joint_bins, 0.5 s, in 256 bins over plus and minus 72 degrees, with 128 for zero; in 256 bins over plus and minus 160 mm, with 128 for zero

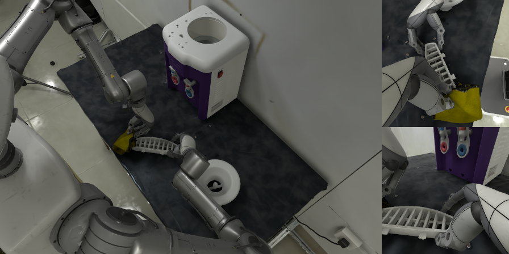R joints 33 48 -77 116 15 -31 86, 482 -27 28, -21 53 -82, 93 36 0, 39, tips 14 21 134, 26 78 136, 8 76 135, -11 72 132. L joints 91 46 -119 127 80 -37 46, 408 107 92, -53 30 -80, -42 72 55, 3, tips 16 -35 136, 26 -54 136, 8 -55 137, -11 -51 131. Torso joints 751. Base. Camera 100 -424 1088, 41 32 -85, 64 -77 1

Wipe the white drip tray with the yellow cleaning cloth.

128 128 128 128 128 128 128 61 129 128 128 128 128 128 128 128 128 128 128 128 126 111 135 109 144 124 121 0 129 123 124 127 131 126 128 129 127 128 128 128 128 128 128 128
